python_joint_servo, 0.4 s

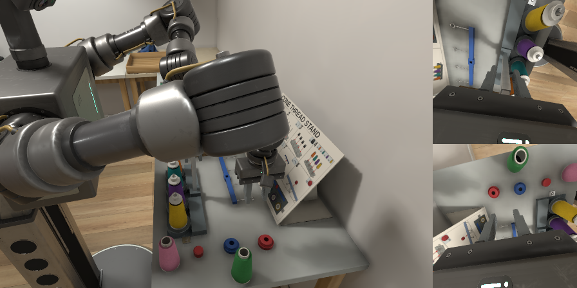R joints 118 29 -124 107 -65 18 -102, 519 -240 182, 0 0 -100, -100 6 0, 36. L joints 113 -5 -105 110 -66 16 -70, 394 -29 179, 0 0 -100, -100 9 0, 34. Torso joints 697. Base. Camera 291 -661 675, 22 79 -57, 96 -27 1
right.servo_j([2.061, 0.502, -2.161, 1.860, -1.129, 0.315, -1.785])
right.gripper.move(0.036)
left.servo_j([1.975, -0.089, -1.826, 1.921, -1.157, 0.283, -1.215])
left.gripper.move(0.034)
torso.move(0.697)
base.move(0.000, 0.000, 0.000)

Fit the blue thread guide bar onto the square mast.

right.servo_j([2.061, 0.502, -2.161, 1.862, -1.128, 0.312, -1.783])
left.servo_j([2.031, -0.075, -1.782, 1.922, -1.177, 0.350, -1.215])
